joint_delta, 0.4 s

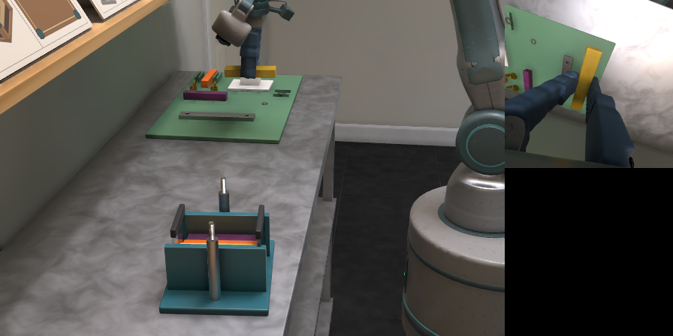R joints -4 10 98 -6 65 -11, 538 10 151, 13 -8 -99, -29 95 -12, 19. Torso joints 16. Base. Camera -118 1296 574, 41 -81 -41, -90 -44 -2

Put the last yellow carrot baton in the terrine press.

R353472509472540642491
